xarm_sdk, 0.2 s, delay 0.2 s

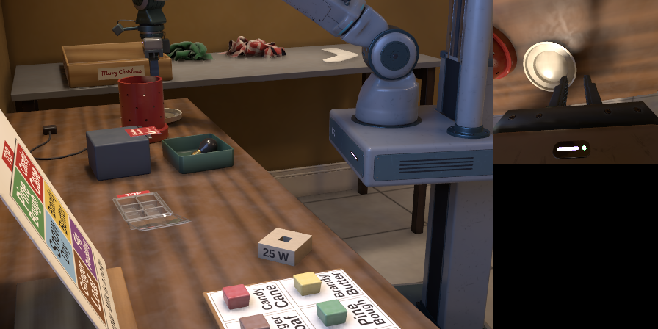R 617 -281 100, -1 1 -100, 11 -99 -1, 26. Camera 529 1413 421, -9 -94 -32, -99 10 -2
arm.set_servo_cartesian([617.4, -281.5, 100.0, -179.2, 0.5, 6.3])
arm.set_gripper_position(201)

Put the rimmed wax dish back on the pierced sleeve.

arm.set_servo_cartesian([616.6, -281.1, 78.9, -179.4, 0.4, 6.4])
